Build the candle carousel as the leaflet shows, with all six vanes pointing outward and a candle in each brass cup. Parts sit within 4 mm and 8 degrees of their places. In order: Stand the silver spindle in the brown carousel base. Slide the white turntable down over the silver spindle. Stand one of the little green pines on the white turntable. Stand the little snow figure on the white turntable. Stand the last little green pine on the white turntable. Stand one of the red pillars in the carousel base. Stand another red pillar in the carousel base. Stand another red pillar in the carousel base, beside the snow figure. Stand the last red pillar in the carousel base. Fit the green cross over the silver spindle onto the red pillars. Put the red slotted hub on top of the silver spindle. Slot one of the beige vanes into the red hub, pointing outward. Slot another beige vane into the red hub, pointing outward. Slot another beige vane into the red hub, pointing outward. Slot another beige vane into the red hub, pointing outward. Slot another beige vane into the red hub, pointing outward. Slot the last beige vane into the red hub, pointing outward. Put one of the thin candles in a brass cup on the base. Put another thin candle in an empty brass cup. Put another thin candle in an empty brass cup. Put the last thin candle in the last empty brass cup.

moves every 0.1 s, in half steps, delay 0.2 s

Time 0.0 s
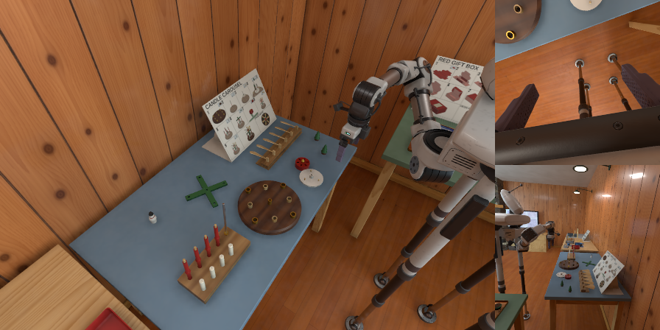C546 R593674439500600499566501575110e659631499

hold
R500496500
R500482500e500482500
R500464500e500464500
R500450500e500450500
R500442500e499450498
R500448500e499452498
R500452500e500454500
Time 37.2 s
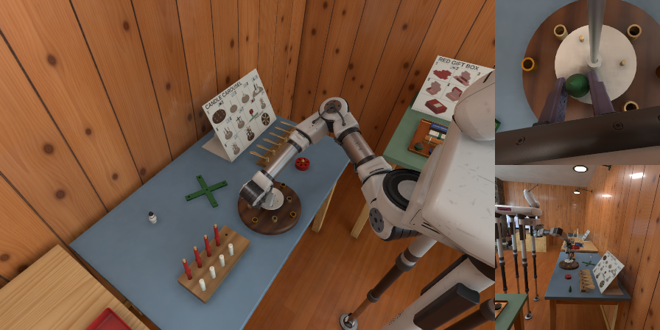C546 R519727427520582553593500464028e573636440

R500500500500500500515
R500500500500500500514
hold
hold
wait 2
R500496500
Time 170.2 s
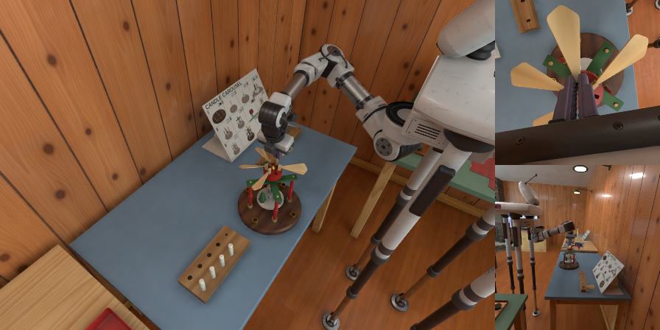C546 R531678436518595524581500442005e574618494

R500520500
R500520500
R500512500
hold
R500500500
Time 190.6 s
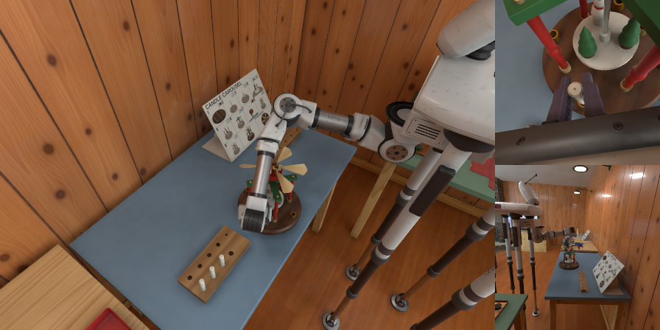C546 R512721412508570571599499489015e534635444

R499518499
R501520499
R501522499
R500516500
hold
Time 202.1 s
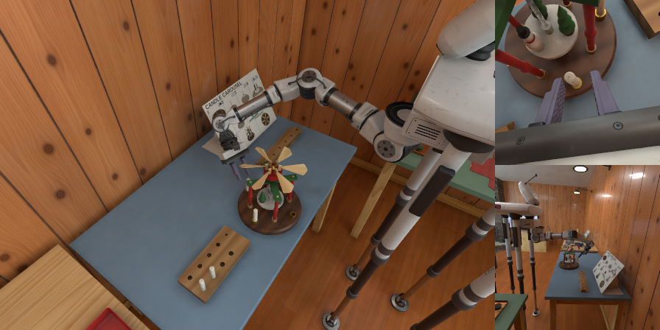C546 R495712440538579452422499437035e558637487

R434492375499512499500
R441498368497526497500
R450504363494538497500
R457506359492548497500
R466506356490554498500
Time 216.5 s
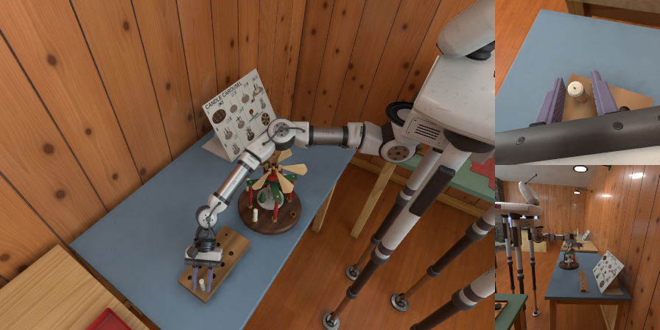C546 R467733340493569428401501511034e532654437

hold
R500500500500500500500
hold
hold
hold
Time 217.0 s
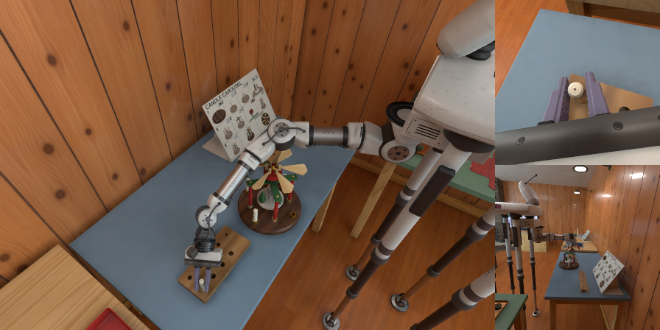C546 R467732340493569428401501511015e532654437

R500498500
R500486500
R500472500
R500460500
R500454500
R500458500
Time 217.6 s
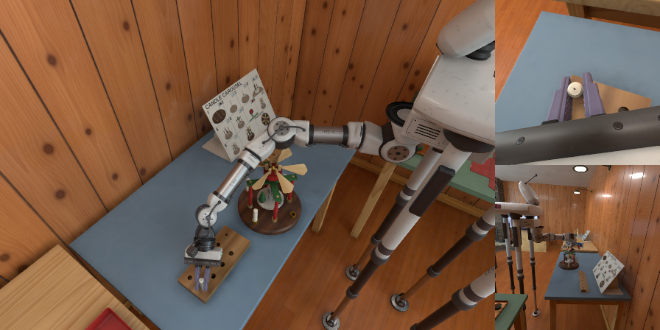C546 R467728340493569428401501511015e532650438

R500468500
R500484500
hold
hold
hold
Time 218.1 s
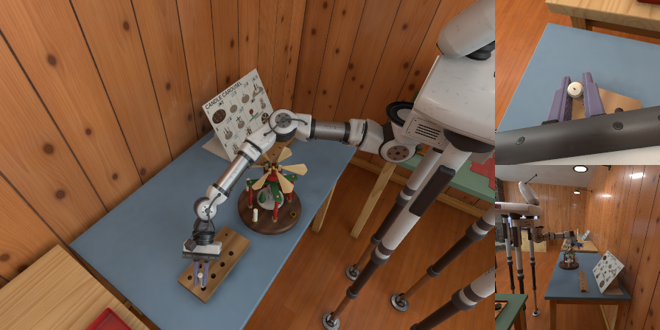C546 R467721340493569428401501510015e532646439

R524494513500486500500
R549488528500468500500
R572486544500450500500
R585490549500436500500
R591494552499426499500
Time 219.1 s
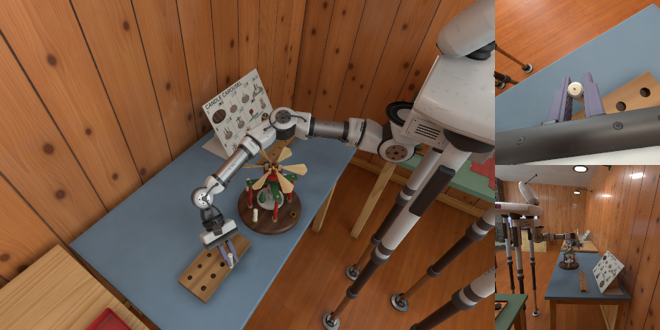C546 R498718359552569450431499427015e533649445

R568498554501418499500
R564500555501418499500e493486460
R559500554501418499500
R557500554500418500500
R554500554500418500500
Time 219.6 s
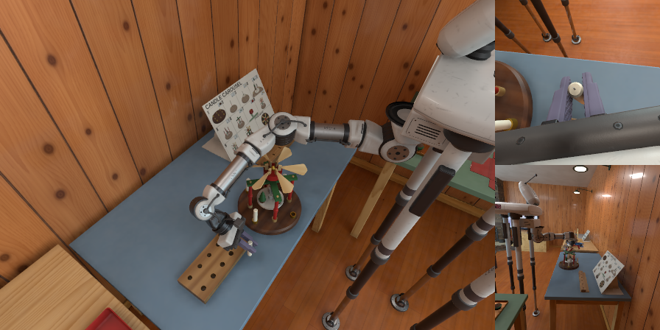C546 R513718371572569490486499401015e532648437

R552500555500418500500
R549498555503418500500
R548500554501418499500
R544500552500418500500
R544500552500420500500
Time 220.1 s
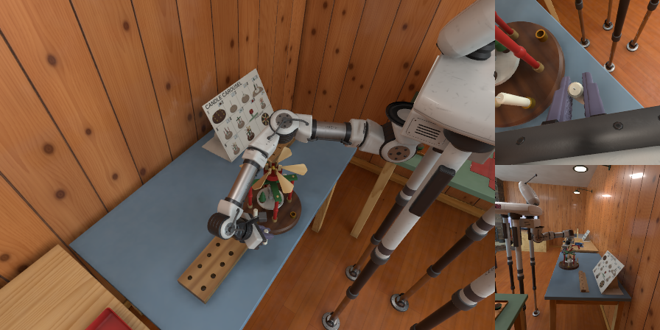C546 R527719386558569542560499420015e532642434

R542500553501420501500
R542500553500420500500
R544502555500420500500
R545502556501422499500
R547502558501424499500
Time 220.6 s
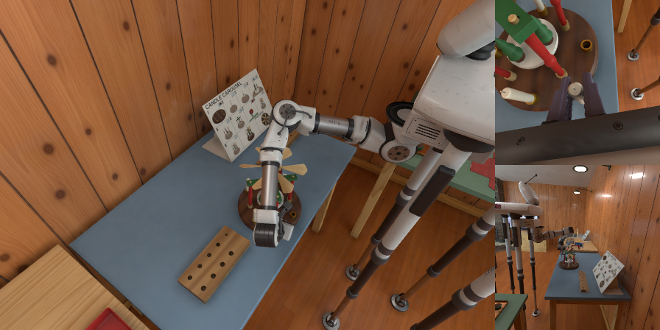C546 R537719398521570568596500470015e533633436

R545502559500426500500
R539504559500436500500
R532506557500448500500
R517506550500462500500
R505506540500472500500
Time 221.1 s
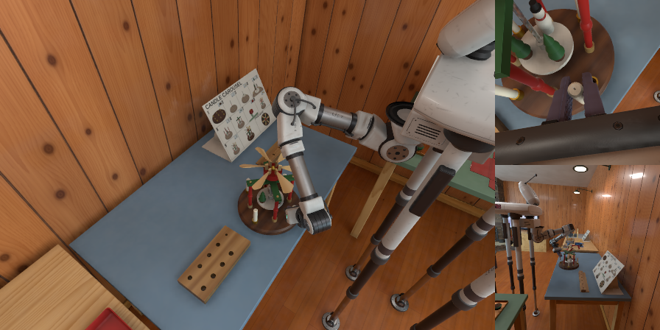C546 R547720414477570568595501532015e536625441

R498504524
hold
hold
hold
hold
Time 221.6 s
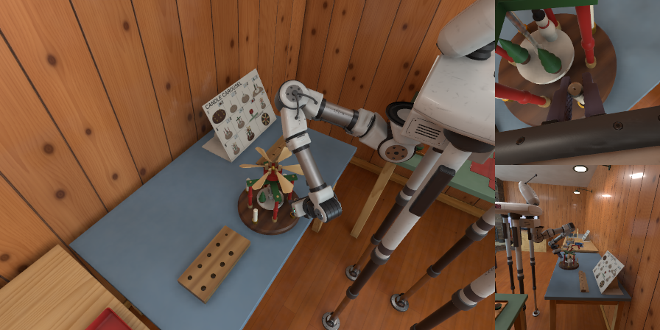C546 R547721418471570565592501540015e537623445

R500510497
R500518497
R499520499
R499518499
R499520499
R500522500
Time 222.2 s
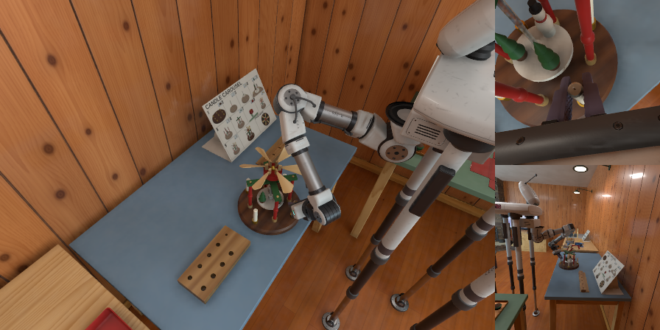C546 R547725418471570566592501540015e536627444

hold
R500504500500498500500
hold
hold
R500500500500500500514
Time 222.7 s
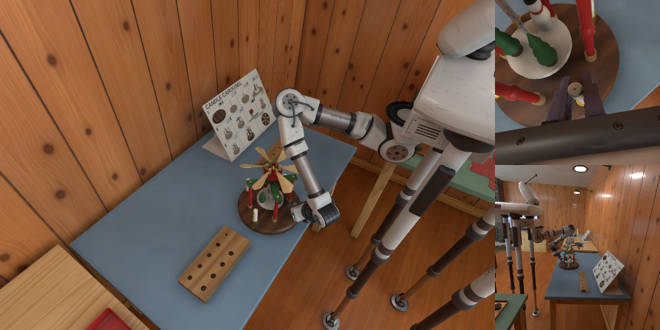C546 R547727418470570565591501541015e535629443

hold
hold
hold
hold
hold
R501498499
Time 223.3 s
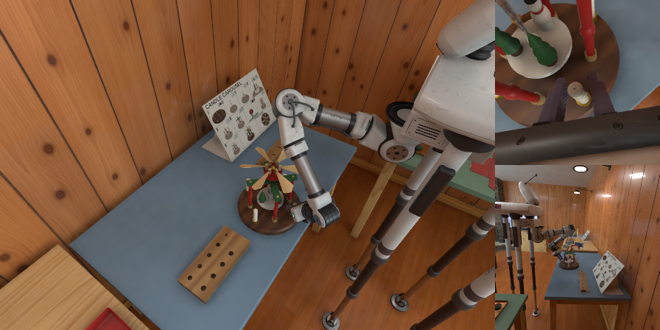C546 R547727418470570565591501541029e535629443

R506484489
R511466476
R515452466
R522450462
R540460452e496486452
R555470445e491502432
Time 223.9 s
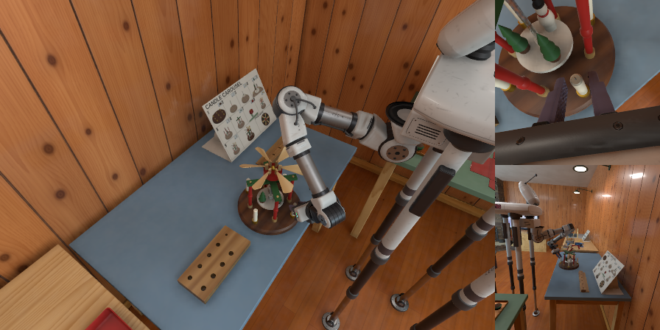C546 R551718411470570565591501541029e536625439

R561482445e488514426
R555492453e491520432
R541504467
R527510480
R514510492
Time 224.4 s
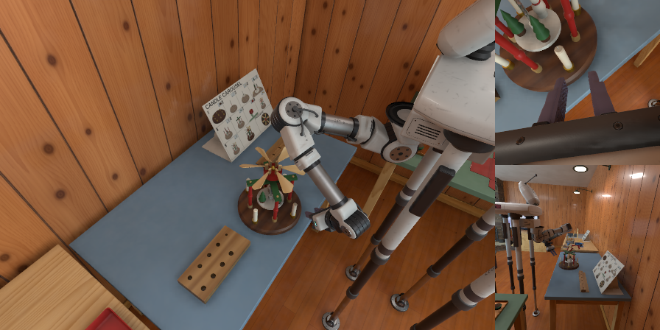C546 R563715400470570565591501541029e534627423

hold
hold
hold
hold
hold
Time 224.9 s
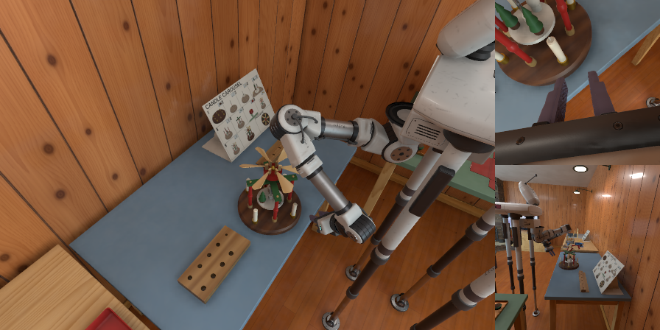C546 R565716399470570565591500541029e533629420

R499500499
hold
hold
hold
hold
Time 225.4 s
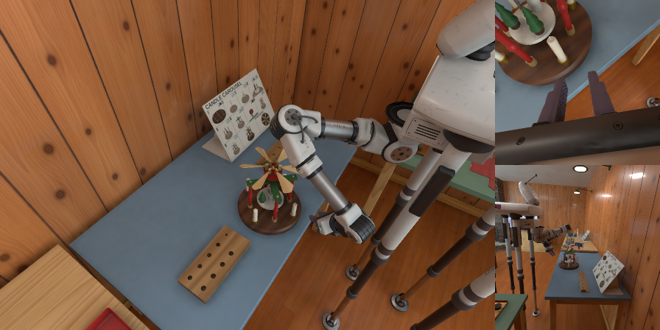C546 R565716399470570565591500541029e533629420

done
